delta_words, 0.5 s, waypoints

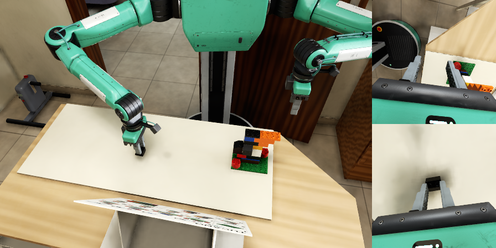R -212 834 662, 1 100 -1, -26 -1 -97, 24. L 343 703 725, 0 100 -1, -21 -1 -98, 52. Base. Camera 877, -4 73 68, 100 5 0

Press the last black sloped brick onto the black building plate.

R right 41 up 38 near 5 tipaway 0 close 24 L right 0 B500500500
